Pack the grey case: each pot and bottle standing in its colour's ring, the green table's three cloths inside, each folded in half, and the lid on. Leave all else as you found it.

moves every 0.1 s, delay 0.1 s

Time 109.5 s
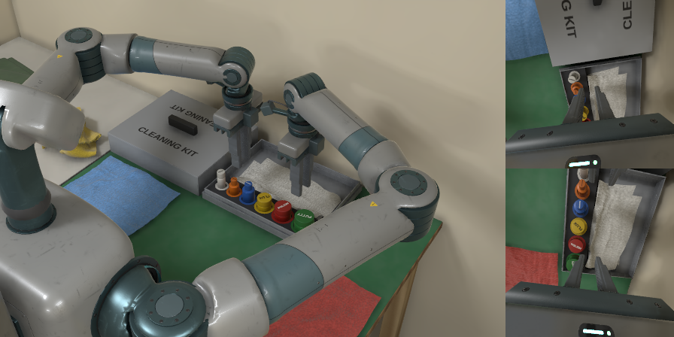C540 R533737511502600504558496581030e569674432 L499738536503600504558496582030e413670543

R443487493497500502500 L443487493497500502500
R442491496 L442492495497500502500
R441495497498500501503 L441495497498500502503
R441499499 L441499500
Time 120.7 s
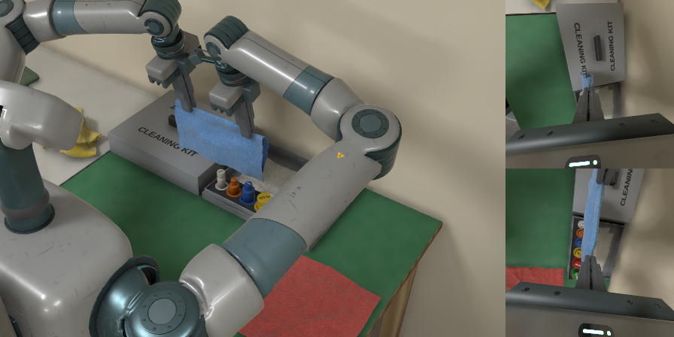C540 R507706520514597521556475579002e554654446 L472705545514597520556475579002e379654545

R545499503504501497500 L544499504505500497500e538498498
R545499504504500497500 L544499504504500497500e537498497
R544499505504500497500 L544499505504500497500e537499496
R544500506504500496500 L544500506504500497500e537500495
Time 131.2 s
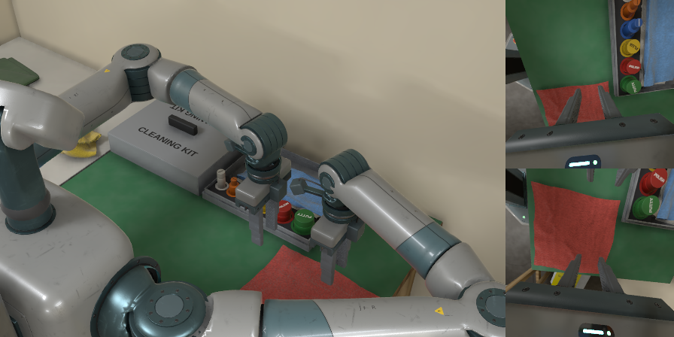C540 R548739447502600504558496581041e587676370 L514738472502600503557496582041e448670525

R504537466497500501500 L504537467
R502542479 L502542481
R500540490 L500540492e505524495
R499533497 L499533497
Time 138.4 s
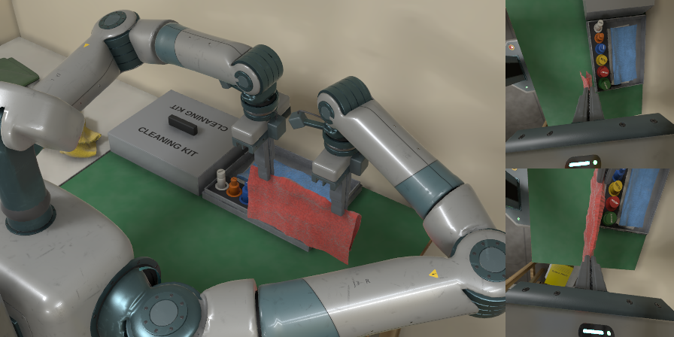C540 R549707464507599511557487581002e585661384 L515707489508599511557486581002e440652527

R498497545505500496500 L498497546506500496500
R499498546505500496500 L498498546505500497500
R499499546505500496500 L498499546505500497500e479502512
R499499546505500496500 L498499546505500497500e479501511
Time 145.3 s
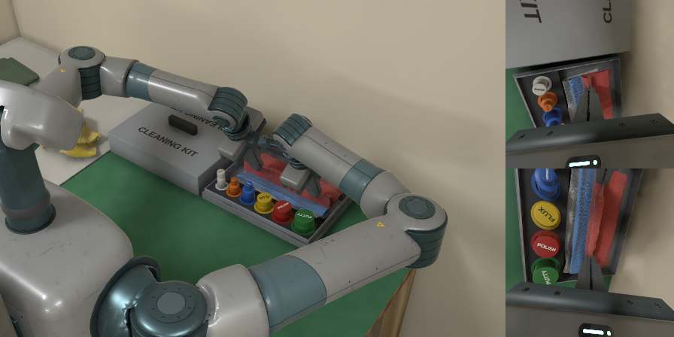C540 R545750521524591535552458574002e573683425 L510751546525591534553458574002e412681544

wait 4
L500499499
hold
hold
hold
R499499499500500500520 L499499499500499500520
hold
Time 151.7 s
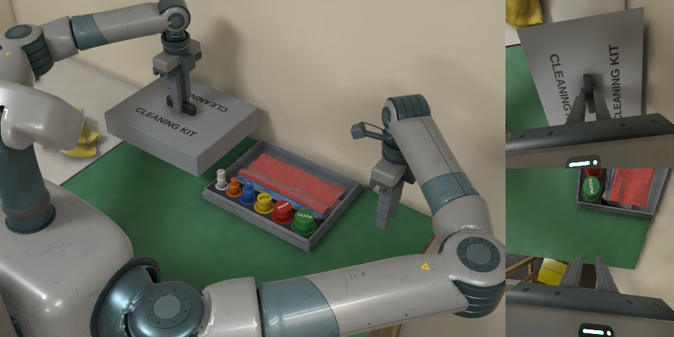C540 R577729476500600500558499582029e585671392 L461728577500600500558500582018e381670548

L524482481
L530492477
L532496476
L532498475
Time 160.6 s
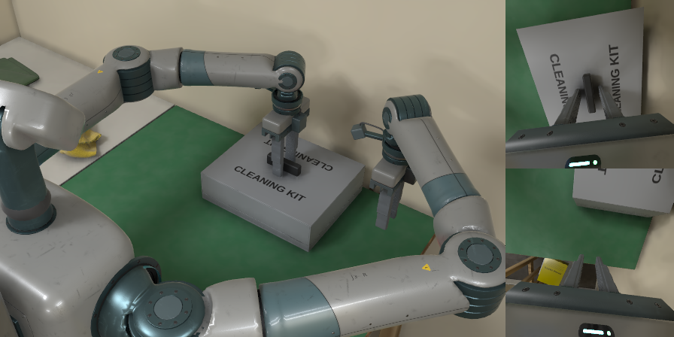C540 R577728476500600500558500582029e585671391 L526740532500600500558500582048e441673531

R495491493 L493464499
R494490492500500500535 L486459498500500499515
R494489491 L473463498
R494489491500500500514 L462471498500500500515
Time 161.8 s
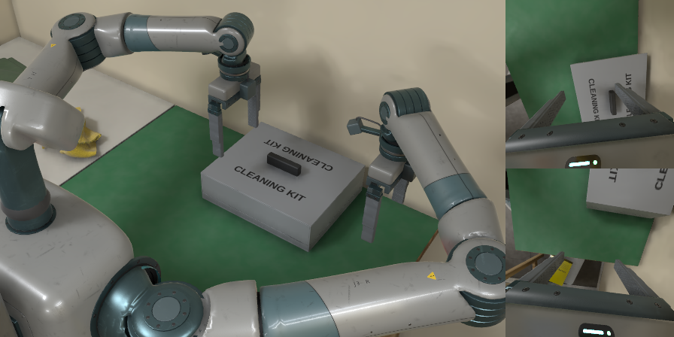C540 R573720468500600501558499581124e586667385 L496716529500600501558499582123e412660542

R496493494500500500500 L469488498
R497495496 L477491498
L486494498
L492497499
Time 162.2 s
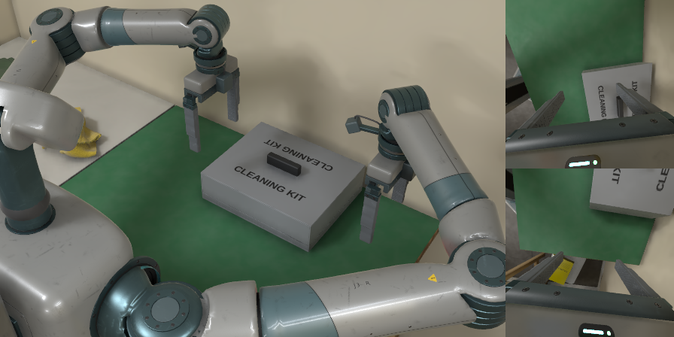C540 R572718466500600500558500581128e586667384 L485712529501600500558499582128e402659544

R499498499
hold
hold
hold
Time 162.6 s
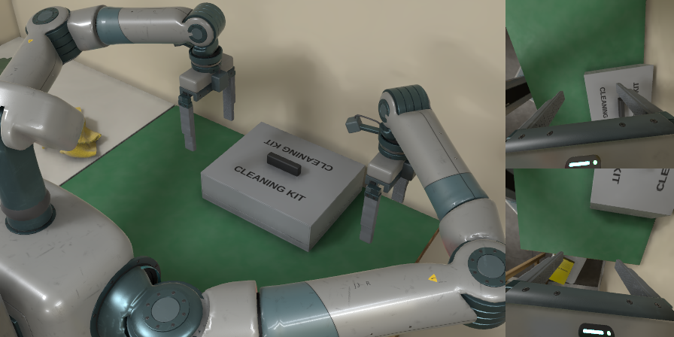C540 R572717466500600500558500581128e586666384 L483711528500600500558500582128e401659545

hold
hold
hold
hold
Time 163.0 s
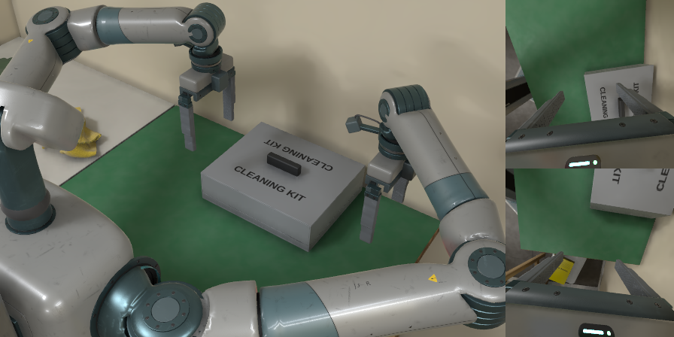C540 R572717466500600500558500581128e586666384 L483711528500600500558500582128e401659545

hold
hold
hold
hold
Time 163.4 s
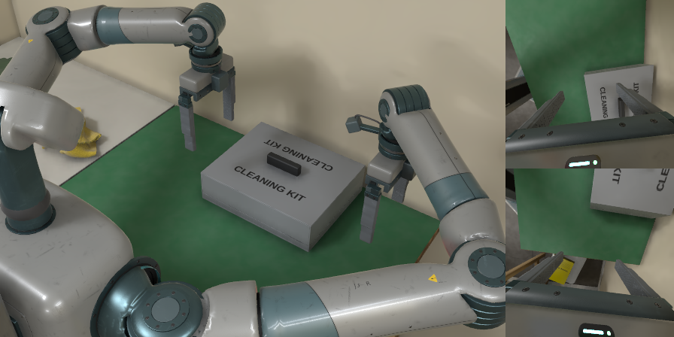C540 R572717466500600500558500581128e586666384 L483711528500600500558500582128e401659545

done
